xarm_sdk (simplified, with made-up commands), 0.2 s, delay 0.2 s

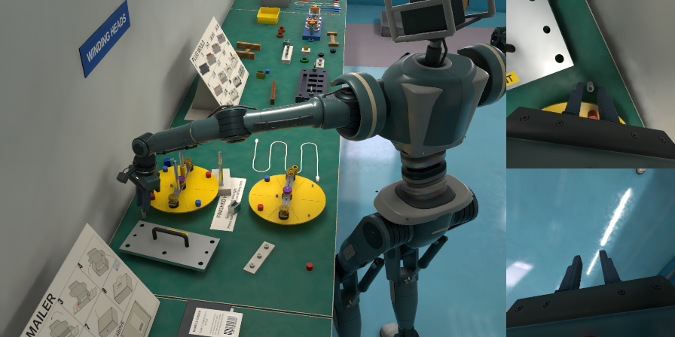R 364 -648 120, 1 0 -100, -3 100 0, 31. L 317 758 50, -5 18 -98, 97 25 0, 25. Base. Camera -963 976 1135, 73 -33 -60, -42 -91 0
right.set_servo_cartesian([363.6, -647.8, 119.8, 180.0, 0.4, -178.2])
right.set_gripper_position(242)
left.set_servo_cartesian([317.0, 758.3, 49.9, -179.9, -10.6, 104.7])
left.set_gripper_position(196)
base.move(0.0, 0.0, 0.0)

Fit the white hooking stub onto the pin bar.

right.set_servo_cartesian([363.8, -647.6, 119.8, 180.0, 0.4, -178.2])
left.set_servo_cartesian([317.3, 758.2, 27.5, -180.0, -10.6, 104.7])
base.move(0.1, 0.0, 0.0)
